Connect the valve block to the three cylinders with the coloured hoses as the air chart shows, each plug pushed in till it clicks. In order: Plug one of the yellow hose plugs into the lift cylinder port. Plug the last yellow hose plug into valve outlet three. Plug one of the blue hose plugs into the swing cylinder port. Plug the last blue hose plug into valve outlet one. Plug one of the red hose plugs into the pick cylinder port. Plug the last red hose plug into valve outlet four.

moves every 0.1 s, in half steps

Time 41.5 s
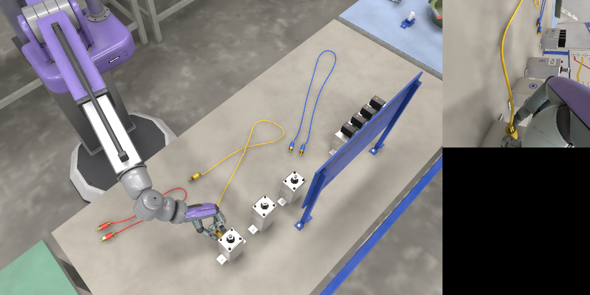C559 R486753331549568445573502568001t515535622i516567623m507536587r491531578l481532571e430711359

Rt501508497i501489498m500500499r500500498l501500499
Rt502517492i503477495m500498496r501499496l502499496
Rt503524487i505470490
Ri504475491m500498496r500499496l502499496
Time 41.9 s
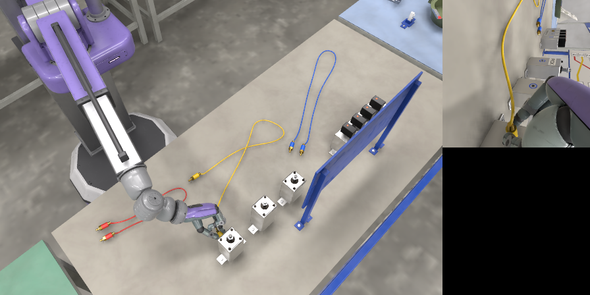C559 R486753331549568445573502568000t515538621i516562622m507535584r492531576l482531567e430711359

Rt503526488i504474491m500498496r500499496l502500496
Rm500498496r500499496l501499496
Rm500499496r500499496l501499496
Rt504525488m500499496r500499496l501499496
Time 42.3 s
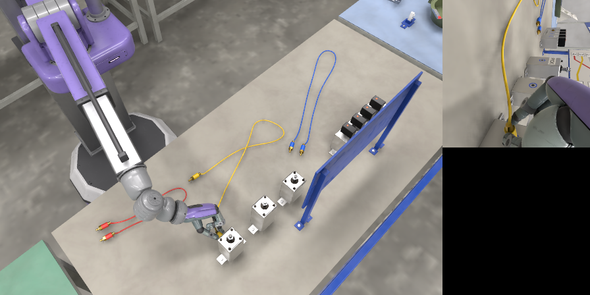C559 R486753331549567445573502568000t515537622i520560622m507533580r492529572l483530563e430711359

Rt504526487m500499496r500499496
Rt506531483i501472488m500499496r500499496l501500498
R498498502t507535480i502468485m500499496r500499496l500501498
Rt507535479i503467484m500500496r500500496
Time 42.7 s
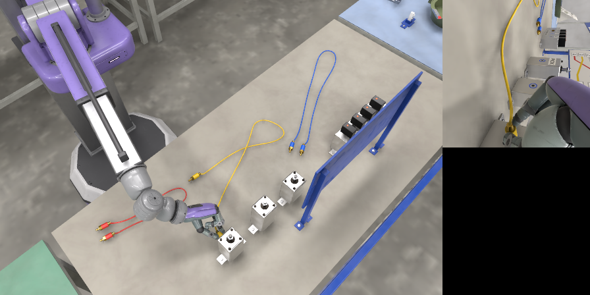C559 R486753331549567445573502568000t515538621i516561622m507532574r492528567l484530558e430711359

R500496498l500501499
Rm500500497r500500497l500500499
R502496494t506531483i505469487m500500497r500500497
R503496490t507533480i507465484
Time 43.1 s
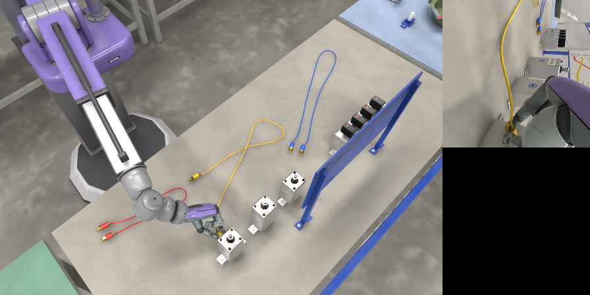C559 R486753331549568445573502569000t516539621i517561622m507532571r492528565l483531557e430711358

R505496488500498498500
R507498484500496498500
R507498482498496498500
R509498479498496500500t503532481i507465484
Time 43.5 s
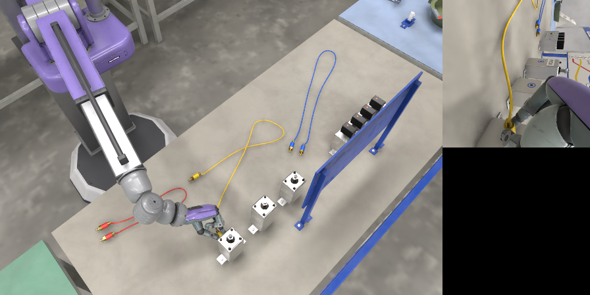C559 R487752330551567447570502571000t520540620i516562622m507532570r492528564l483531556e431711356

R509500479
R509502479500498500500
R511504477500498498500
R511504477
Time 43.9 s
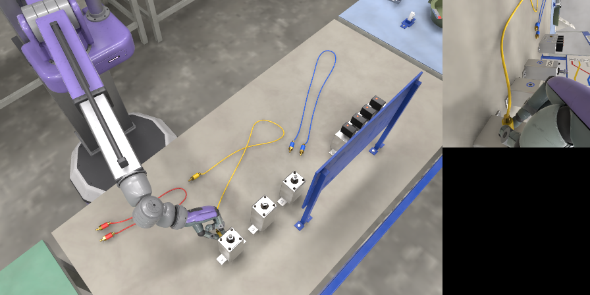C559 R487752328553568449568502573000t525542619i516562622m507532570r492528564l483531556e431710353

R511506479498500500500
hold
Rt496528483i507463483
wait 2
R507508486t497515493i503480494
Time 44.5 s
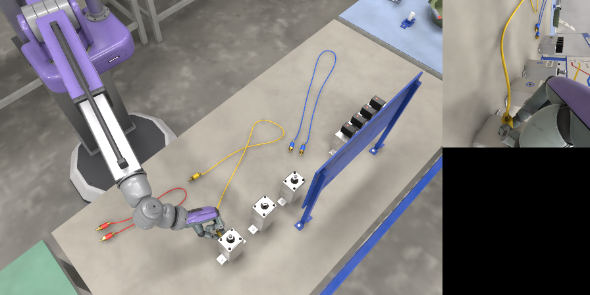C559 R487751328553568449568502574000t526543619i516562622m507532570r492528564l483531556e431710352

R506508492498506498500t500499500i500501500r500500501
R502510496r500500501
R500508502500506500500t500499500r500500499
R496506508t500499500i500499500r500500499
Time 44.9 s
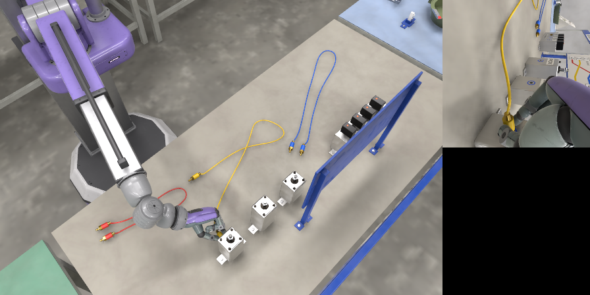C559 R487752328552567448570502572000t525541619i515566623m507532570r492528565l483531557e431710354

R493504512500506500500t500499500i500499500
R491502515t501497499i500502500
R489500515500504500500
R491498513500504500500t500497499
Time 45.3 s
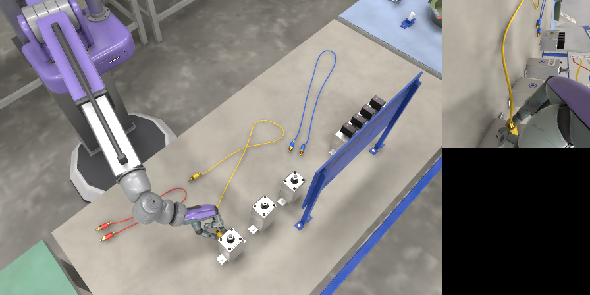C559 R486753330551567446572502570000t526538619i515568623m507532570r492528565l483531557e430711357

R493498510t497495501i499500500m500500504r500500503l500500502
R493498510500502500500t493494503i500499500m500502511l500500508
R492498508500502500500t492494503i500498500m500502508r499502507l500500507
Rt493496502m500501505r499501506l499501509
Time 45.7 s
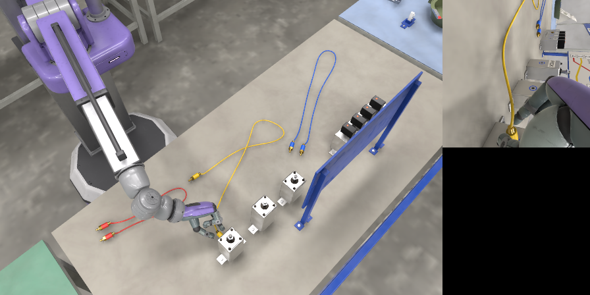C559 R485753332550567445573502568003t520532621i515567623m507533578r492529569l483530562e428711360

R498498502m500501506l500501507
Rt497498500r500501503l500501505
Rm500501505r500501503l500502504
Rt499499500m499502504r500501503l500501502
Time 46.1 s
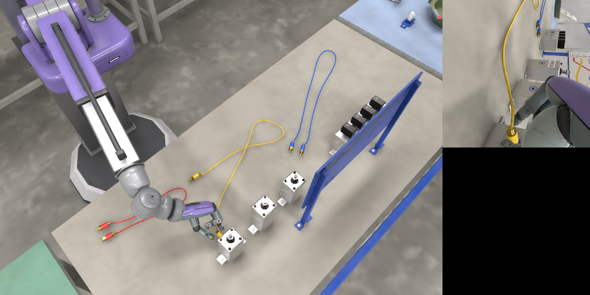C559 R485753332549567445573502568006t515529622i515566623m507534584r492530576l482531568e428711360

R500498500l500501502
R504498496r500501501
R506498494m500501501
R506498494l501500501
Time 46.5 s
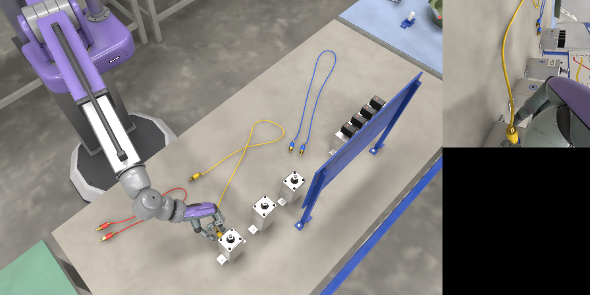C559 R486753331549567445573502568007t515529622i515566623m506536586r492531578l482532570e429711359

R504498496
hold
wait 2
Rt500503500i501496499
Rt500505500i501495499
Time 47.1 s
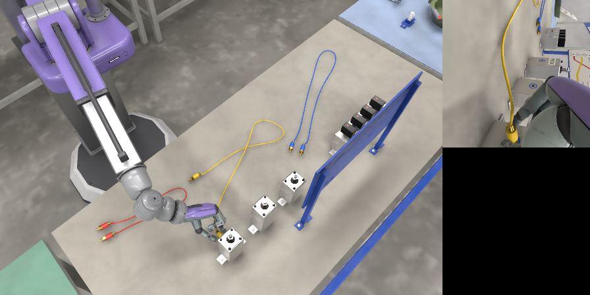C559 R486753331549567445573502568005t515530622i516564622m506536587r492532578l482532570e430711359

Ri501497500
Rt500504500i499506501
Rt500504500
hold
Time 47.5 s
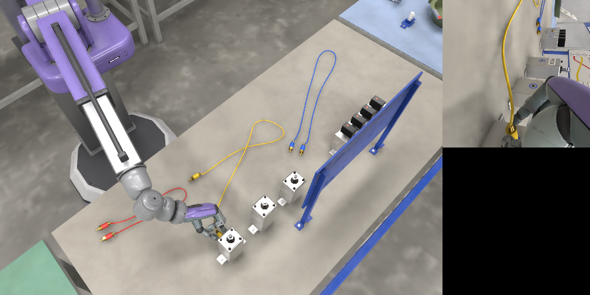C559 R486753331549567445573502568002t515535622i515568623m506536587r492532578l482532570e430711359

Rt500504500
Rt500502499i501495499
Rt501510496i502486498m500499497r500499497l500500498
Rt502518491i503477494m500498496r500499496l501499496
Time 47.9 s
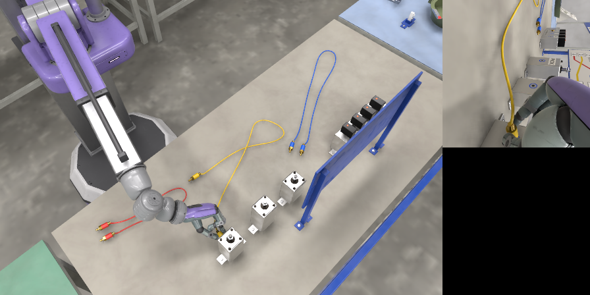C559 R486753331549567445573502568000t515537621i516564622m506536586r492531578l482532570e430711359

Rt503524488i504474492m500498496r500499496l502499496
Ri504476492m501498496r500499496l502500496
Rt503524488i504475491m501498496r500499496l502500496
Rm500499496r500499496l501499496
Rm500499496r500499496l501499496
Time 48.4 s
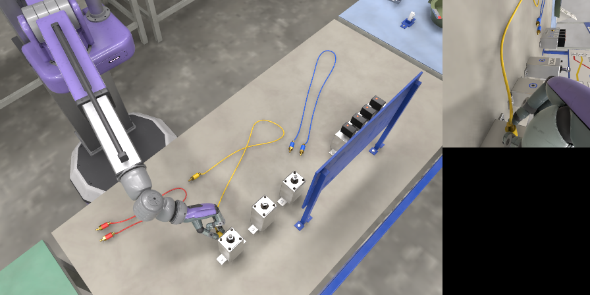C559 R486753331549567445573502568000t516538621i521561622m507533580r492530572l484531563e430711359

Rm500499496r500499496l500499496
Rt503524488i498476491m500499496r500499496
Rt504528485i499472488m500499496r500499496l500500498
R500498504t506532481i501468485m500499496r500499496
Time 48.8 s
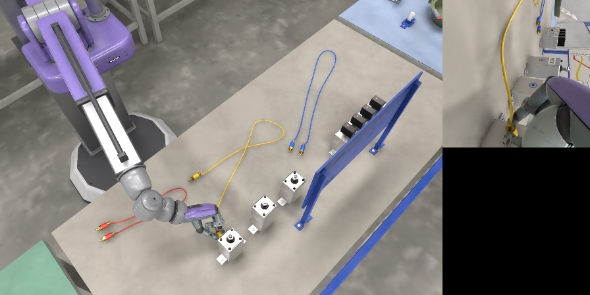C559 R486753331549567445573502568000t515539621i518562622m507532575r492529568l483530559e430711359

R500496500t507532481i504466485m500500496l500501499
R500496498i506467485r499500497l500501499
R500496496m500500497
R504496494
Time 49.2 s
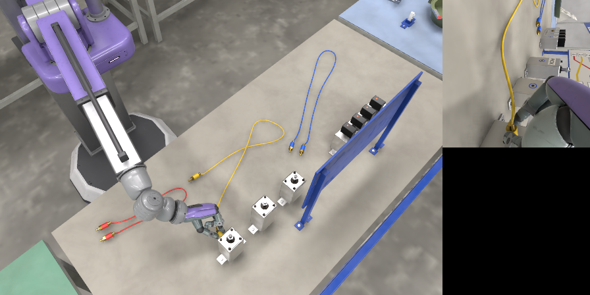C559 R486753331549567445573502568000t516539621i516562622m507532571r492528565l483531557e430711359

R505496490i506466485r500501498
R505496488498498500500
R507496484498496500500
R507498480500496498500
